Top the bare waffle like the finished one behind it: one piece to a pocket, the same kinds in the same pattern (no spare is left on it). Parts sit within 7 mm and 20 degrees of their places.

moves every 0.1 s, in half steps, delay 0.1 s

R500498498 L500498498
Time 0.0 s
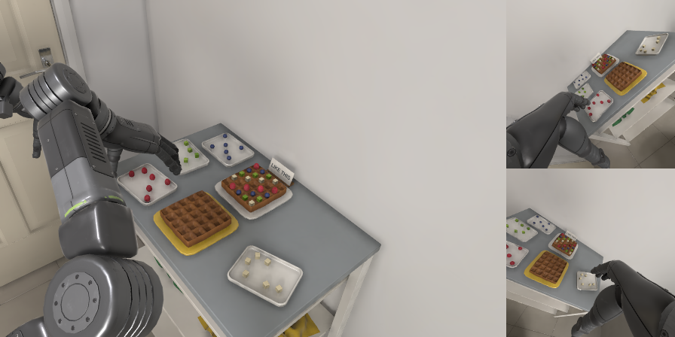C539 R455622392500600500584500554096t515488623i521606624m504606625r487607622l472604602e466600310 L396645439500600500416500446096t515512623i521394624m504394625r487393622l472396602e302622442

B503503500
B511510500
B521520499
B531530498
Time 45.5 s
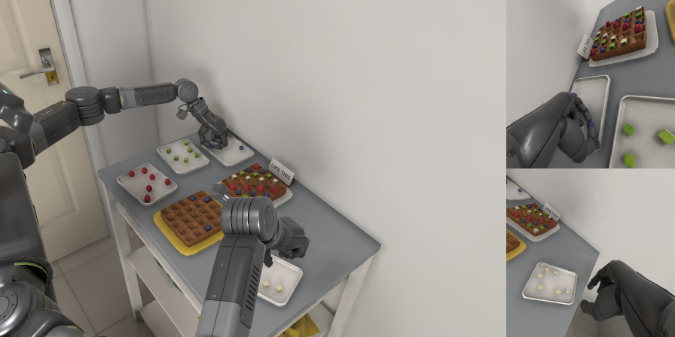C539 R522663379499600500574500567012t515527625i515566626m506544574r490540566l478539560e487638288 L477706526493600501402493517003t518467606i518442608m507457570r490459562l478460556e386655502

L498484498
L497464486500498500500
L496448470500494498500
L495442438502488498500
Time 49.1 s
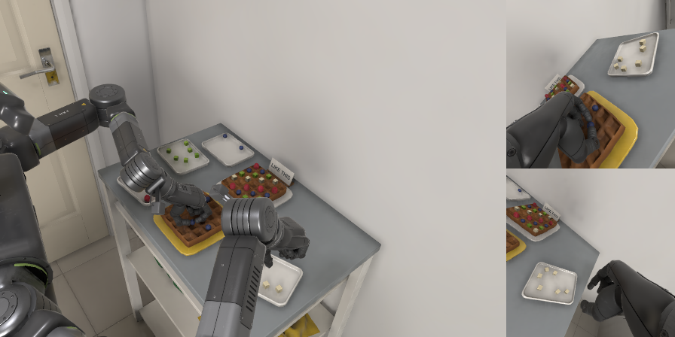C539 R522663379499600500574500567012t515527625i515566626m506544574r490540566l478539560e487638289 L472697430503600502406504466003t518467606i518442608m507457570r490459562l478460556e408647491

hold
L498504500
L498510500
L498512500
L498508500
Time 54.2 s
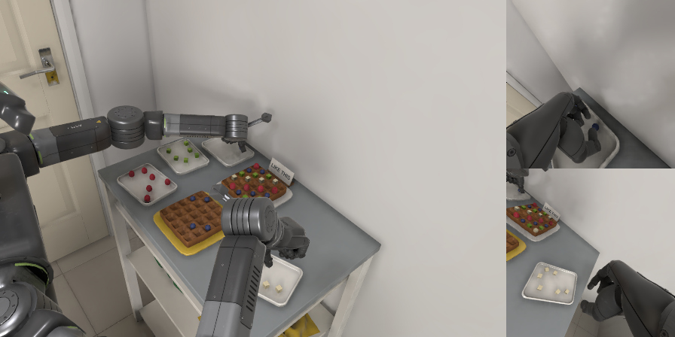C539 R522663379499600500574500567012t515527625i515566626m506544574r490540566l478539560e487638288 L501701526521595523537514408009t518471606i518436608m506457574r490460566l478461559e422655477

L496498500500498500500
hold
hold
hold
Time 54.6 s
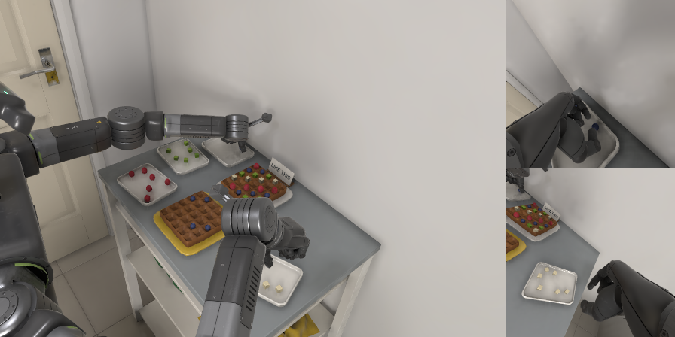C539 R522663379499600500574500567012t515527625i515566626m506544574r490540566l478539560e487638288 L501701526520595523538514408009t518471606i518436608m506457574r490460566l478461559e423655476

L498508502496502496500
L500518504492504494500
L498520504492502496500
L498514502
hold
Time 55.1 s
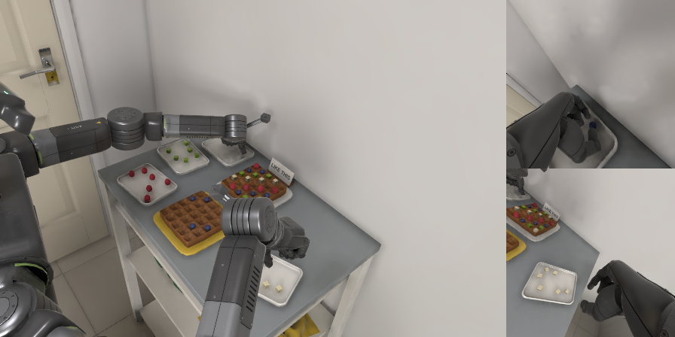C539 R522663379499600500574500567012t515527625i515566626m506544574r490540566l478539560e487638288 L501704527523596519537509407009t518471606i518436608m506457574r490460566l478461559e422656477

hold
L496498500
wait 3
Lt500495500i501505500
hold
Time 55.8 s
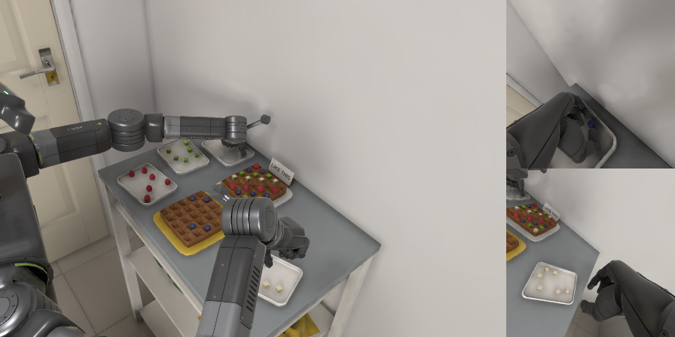C539 R522663379499600500574500567012t515527625i515566626m506544574r490540566l478539560e487638288 L502706527523596518537509407009t518471606i518436608m506457574r490460566l478461559e422657476

L496500500i500505500
Lt500498500i500505500
Lt500502500i500501499
L498498500t500502499i500502498m500500499r500499499l501500499
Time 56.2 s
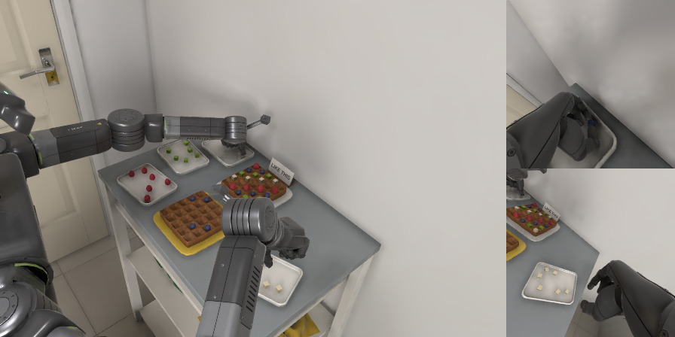C539 R522663379499600500574500567012t515527625i515566626m506544574r490540566l478539560e487638288 L501706527523596518537509407002t518466606i518441609m506457574r490460566l478461559e422657477

Lt500499499i500503498m500500497r500499498l501500498
Lr500500497l500500497
Li500502500m500500498r500500497
Lm500499498l500499499
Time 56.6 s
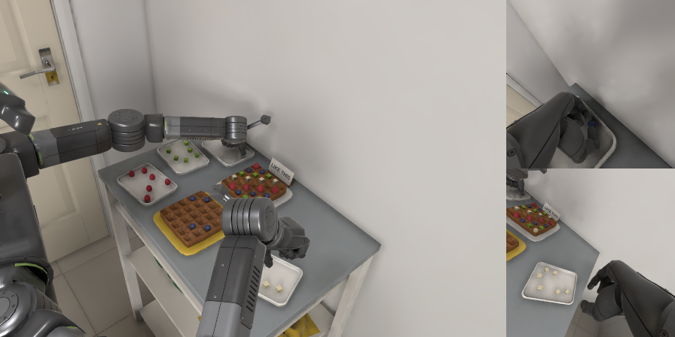C539 R522663379499600500574500567012t515527625i515566626m506544574r490540566l478539560e487638288 L502706527523596518537509407003t518467606i518442607m506457571r490459564l479461557e422657476

hold
hold
L496492500
L496482498
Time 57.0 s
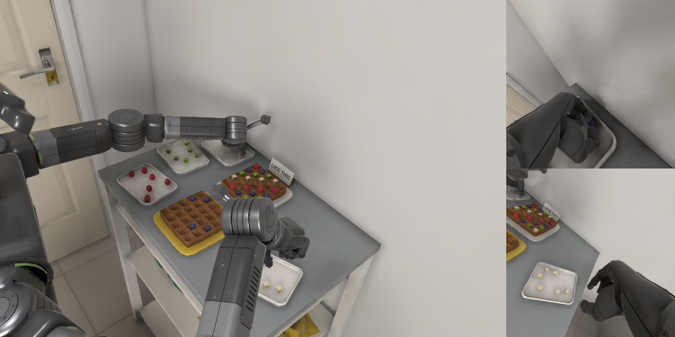C539 R522663379499600500574500567012t515527625i515566626m506544574r490540566l478539560e487638288 L502706527523596518537509407003t518466606i518442608m506456569r490459562l479460556e422657476

L491464490
L487448475
L475444445500502500500e468470538
L464452420500504500500
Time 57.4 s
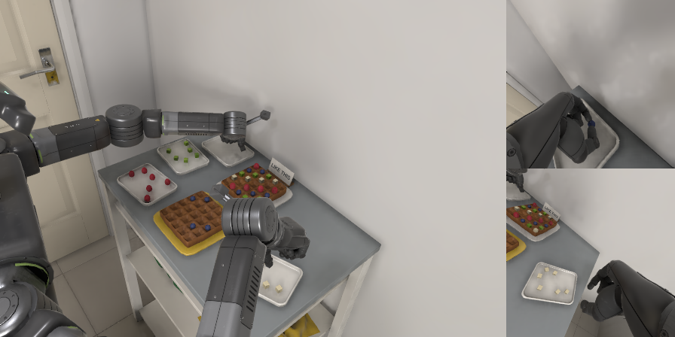C539 R522663379499600500574500567012t515527625i515566626m506544574r490540566l478539560e487638288 L501699524523596518537509407003t518466606i518442608m506456569r490459562l479460556e420654480

L455472404498510502500
L455486400498518500500
L455498400496522500500e464502530
L455500400496524502500e473502521
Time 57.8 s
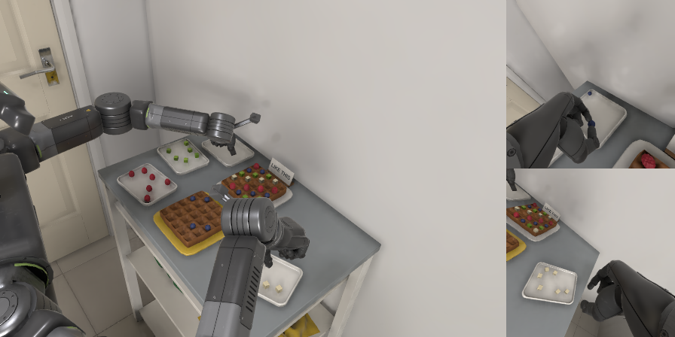C539 R522663378499600500574500567012t515527625i515566626m506544574r490540566l478539560e487638288 L493692506524595517530509405003t518466606i518442608m506456569r490459562l479460556e411651489

L455500398496524502500e481500515
L455500398496524500500e487482511
L456500396496524500500e490456507
L455500400498524502500e500446498
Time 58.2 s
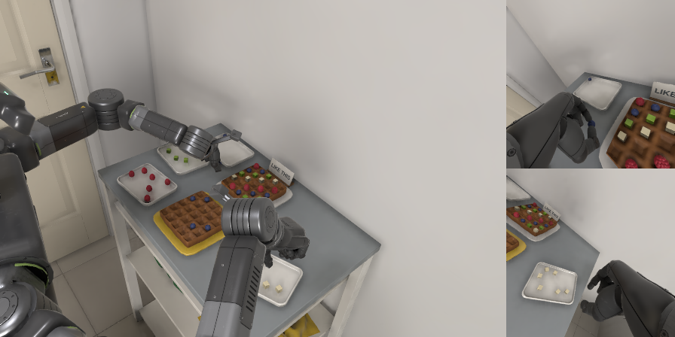C539 R522663379499600500574500567012t515527625i515566626m506544574r490540566l478539560e487638288 L485693487526596512515508401003t518466606i518442608m506456569r490459562l479460556e406650492

L455500400498524502500e506448492
L455500398496526502500e511458487
L457500398496524502500e517472485
L457502398496524502500e527468473
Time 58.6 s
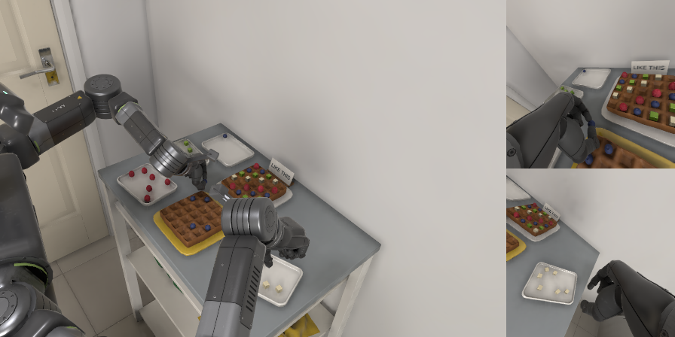C539 R522663379499600500574500567012t515527625i515566626m506544574r490540566l478539560e487638288 L475693463528596505495507400003t518466606i518442608m506456569r490459562l479460556e406639491

L457498400496524500500e528466468
L457502402498524500500
L459512412498524500500
L468518428496522502500
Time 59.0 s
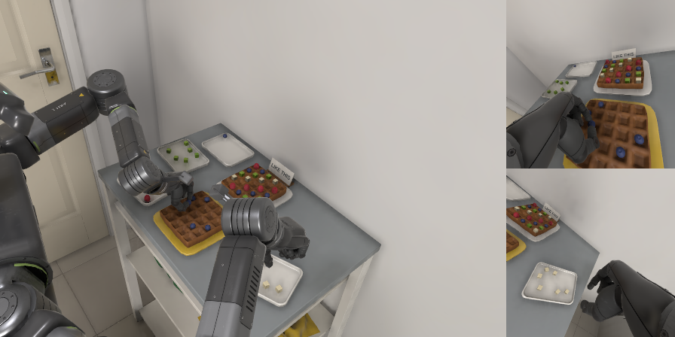C539 R522663379499600500574500567012t515527625i515566626m506544574r490540566l478539560e487638289 L466693441528596499478505403003t518466606i518442608m506456569r490459562l479460556e413634485

L478518455496516502500
L489512481498508500500
hold
L498500500
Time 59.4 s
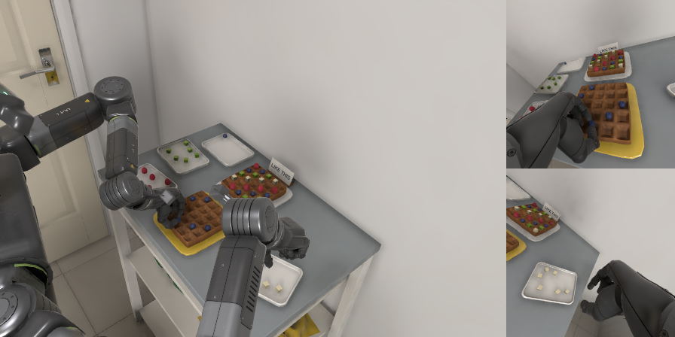C539 R522663379499600500574500567012t515527625i515566626m506544574r490540566l478539560e487638289 L462697431527596494467504406003t518466606i518442608m506456569r490459562l479460556e417637482

L498498500
hold
hold
Li501503498l500500499
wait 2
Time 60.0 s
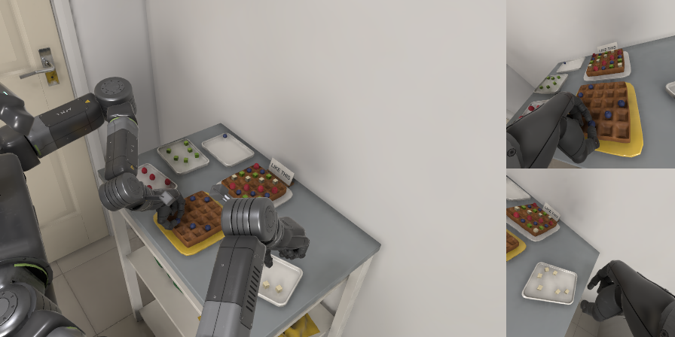C539 R522663379499600500574500567012t515527625i515566626m506544574r490540566l478539560e487638289 L462697431527596494467504406003t518466606i518442608m506456569r490459562l478460556e417637482

L494504502
L492508502500498500500
L494510502
L496508500
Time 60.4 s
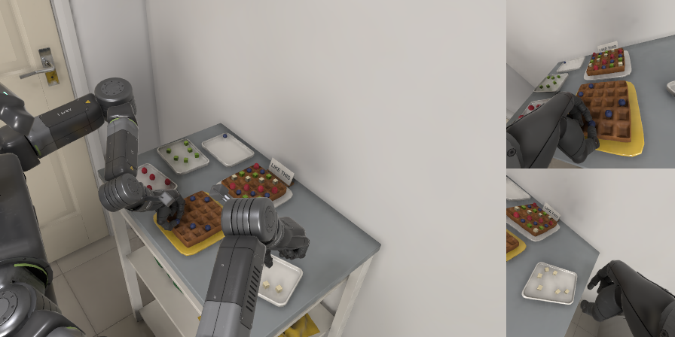C539 R522663379499600500574500567012t515527625i515566626m506544574r490540566l478539560e487638289 L461698431527596494467504406002t518466606i519442608m506456569r490459562l478460555e417638482

hold
hold
hold
L498500502t500501500i500501499
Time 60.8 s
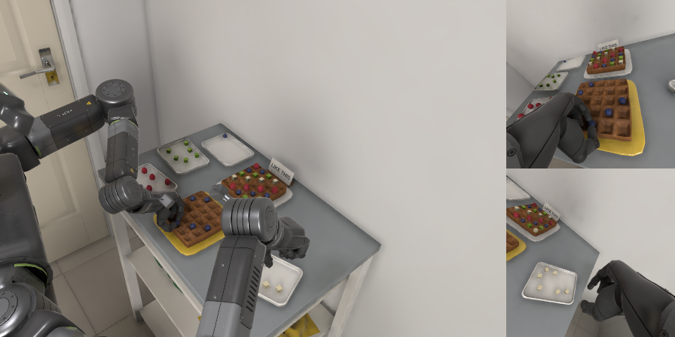C539 R522663379499600500574500567012t515527625i515566626m506544574r490540566l478539560e487638289 L461699431527596495468504405002t518466606i519442608m506456569r490459562l478460555e417639482

Lt501500500i500501500
Lt500501500i500499500
Lt500502500i500498500
L496494502t500503501i500497500
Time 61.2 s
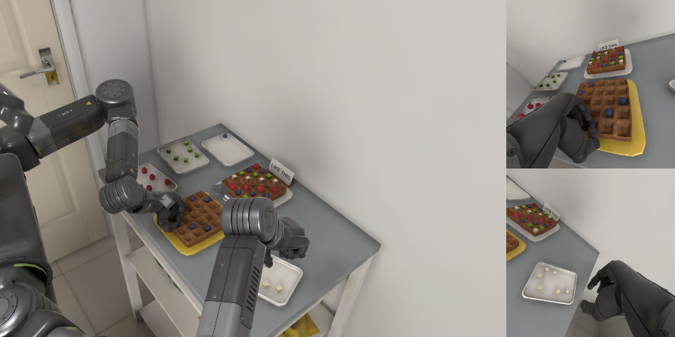C539 R522663379499600500574500567012t515527625i515566626m506544574r490540566l478539560e487638289 L461700431527596494468504405003t518467606i519442608m506456569r490459562l478460555e417639482

L494488506t500503501i500497500
L485480525502500504500t499503500i499495500m500500502r500500502l500500501e479478517
L473478550505500510500m500500503l500501502e459456528
L462482570505502512500i499497500m500500504r500500502l501501503e438446539
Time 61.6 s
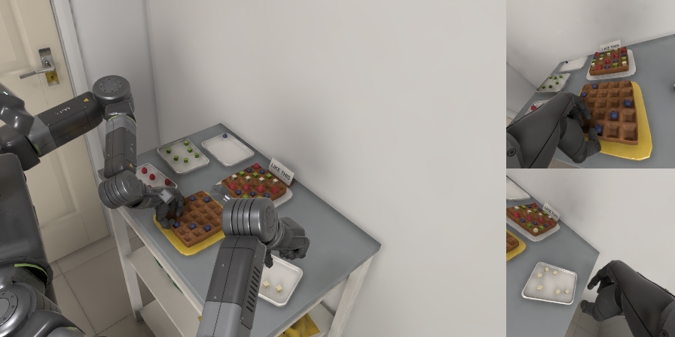C539 R522663379499600500574500567012t515527625i515566626m506544574r490540566l478539560e487638289 L459697434525597495468504405010t517471607i518437608m506456570r490460563l478460556e415637484

L456490582505502512500r500500502e423464552
L453496589503500512500r500500502e413488557
L455498589505500512500r500500502l500500501e413496551
L455496589505500512500m500500501l500500501e408498545
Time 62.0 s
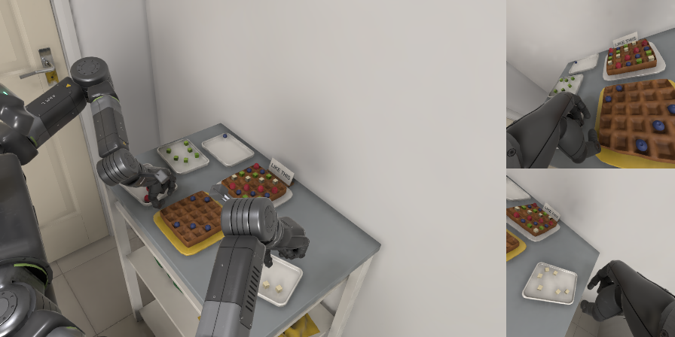C539 R522663379499600500574500567012t515527625i515566626m506544574r490540566l478539560e487638289 L451696449517598498467504406012t517472606i518435608m506456573r490460565l479461558e400630494

L455496587505500512500e406500539
L453500589505500512500e402508535
L454502585505500512500e405510529
L458510578505500512500e419516520
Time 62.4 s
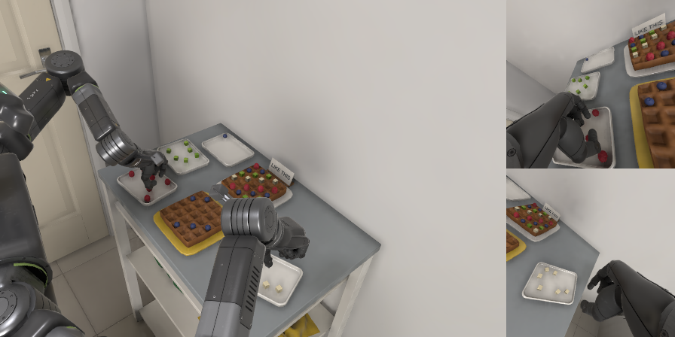C539 R522663379499600500574500567012t515527625i515566626m506544574r490540566l478539560e487638288 L441696471508600501466503406012t517472606i518435608m506456574r490460566l479461559e379630503

L465518566505500510500e437516513
L478520541504500508500
L489512519
hold
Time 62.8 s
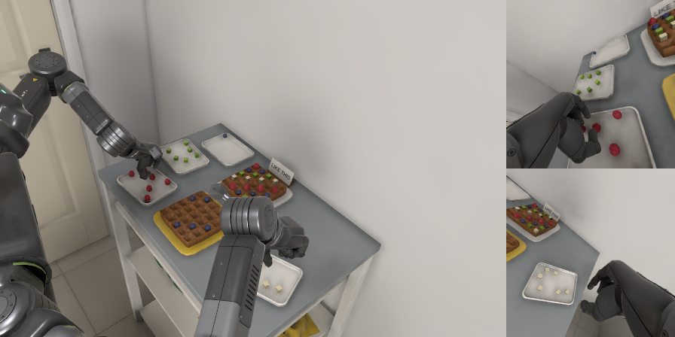C539 R522663379500600500574500567012t515527625i515566626m506544574r490540566l478539560e487638288 L434699482501600503466504406012t517472606i518435608m506456574r490460566l479461559e366633506

hold
hold
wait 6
L500500498
hold
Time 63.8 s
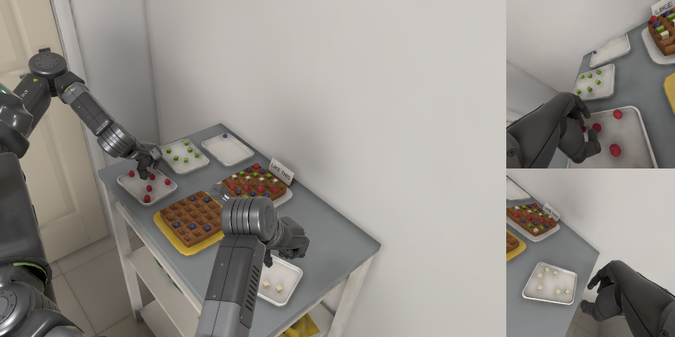C539 R522663379499600500574500567012t515527625i515566626m506544574r490540566l478539560e487638288 L434700483501600504466504406012t517472606i518435608m506456574r490460566l479461559e366633506

hold
hold
L498510498
L498522498
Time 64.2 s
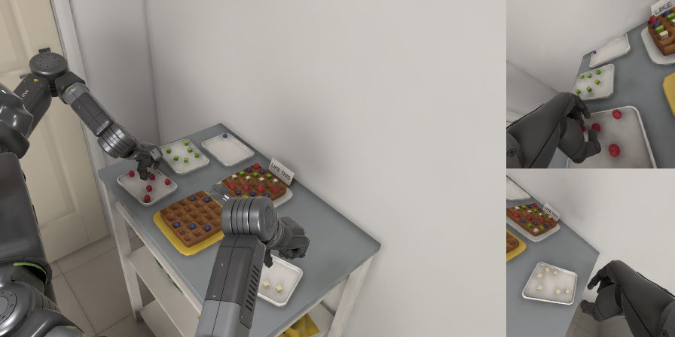C539 R522663379499600500574500567012t515527625i515566626m506544574r490540566l478539560e487638288 L435700482501600504466504406012t517472606i518435608m506456574r490460566l479461559e366634506

L498524498
L498518498
L498508498
hold
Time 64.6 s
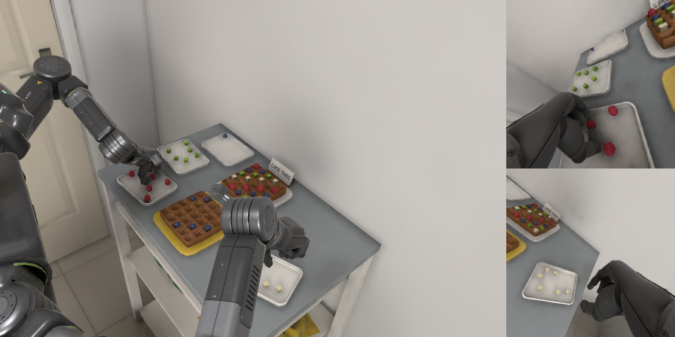C539 R522663379499600500574500567012t515527625i515566626m506544574r490540566l478539560e487638288 L434705482501600504466504406012t517472606i518435608m506456574r490460566l479461559e367636506

hold
L498500500t500497500i500503500
Lt500495500i500505500
hold
Li501505500
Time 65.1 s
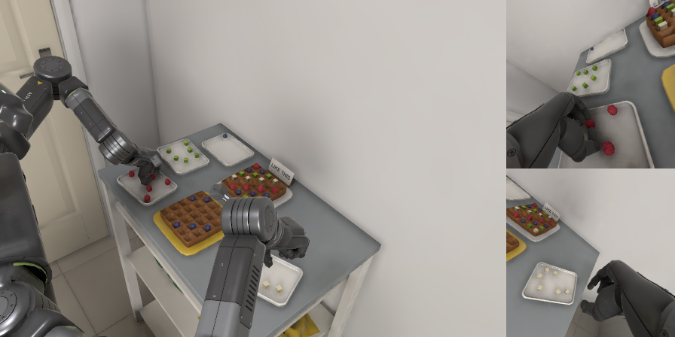C539 R522663379499600500574500567012t515527625i515566626m506544574r490540566l478539560e487638288 L434705482501600504466504406007t517469606i518438608m506456574r490460566l479461559e367636506

Lt500501500i500503500
Lt500501499i500502499m500500499r500500499l500500499
Lm500500497r500500497l500500498
Lt501498499i501502499
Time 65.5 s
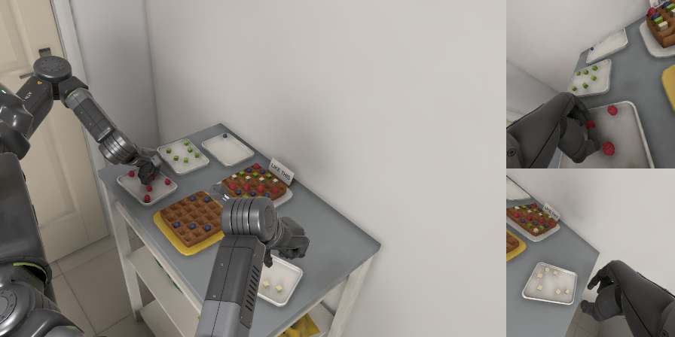C539 R522663379499600500574500567012t515527625i515566626m506544574r490540566l478539560e487638288 L434705482501600504466504406006t517469606i518440608m506456573r490460565l479461559e367636506

Lm500500497r500500497l500499498
hold
Li500502499
Lm500500499l501500499
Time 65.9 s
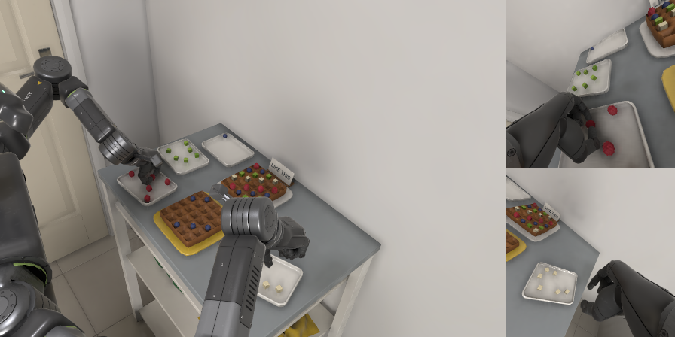C539 R522663379499600500574500567012t515527625i515566626m506544574r490540566l478539560e487638288 L434705482501600504466504406005t518468606i519440608m506456570r490460562l478460557e367636506

L498492500
L498484500
L500464498
L506450494e500472494
